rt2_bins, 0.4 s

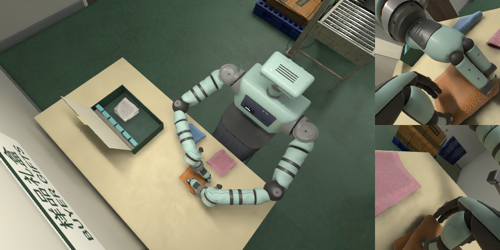R 480 13 48, 0 0 -100, -1 100 0, 41, tips 13 13 104, 18 67 105, 3 67 105. L 557 14 48, 0 0 -100, -1 100 0, 39, tips 13 -13 104, 18 -65 105, 4 -65 105. Base. Camera 772 42 1257, -34 -23 -91, -69 72 7

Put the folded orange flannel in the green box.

0 128 128 117 128 128 128 123 128 128 128 128 128 128 128 128 128 128 128 117 128 128 128 129 128 128 128 128 128 128 128 128 128 128 128 128
